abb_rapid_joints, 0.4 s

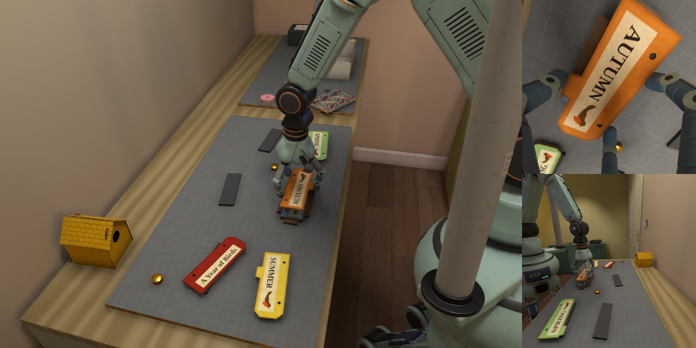R joints -28 30 118 -6 25 -13, 361 208 63, 0 1 -100, 69 72 1, 88, tips 0 -56 146, 43 26 147, -42 26 146. Torso joints 286. Base. Camera -254 610 690, 70 -35 -63, -48 -88 -5
MoveAbsJ [-28.1,30.2,118.2,-6.5,25.1,-12.6], vmax, fine, tool0;
g_MoveTo 87.7;
Set_thumb [0.0,-56.3,146.5];
Set_index [42.7,26.2,146.9];
Set_middle [-42.0,25.5,146.4];
Set_torso [285.8];
Set_base [0.0,0.0,0.0];

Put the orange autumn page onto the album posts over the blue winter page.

MoveAbsJ [-28.0,30.7,118.3,-6.6,24.4,-12.5], vmax, fine, tool0;
g_MoveTo 85.1;
Set_thumb [0.0,-53.2,146.5];
Set_index [42.9,23.2,146.8];
Set_middle [-42.8,24.8,146.4];
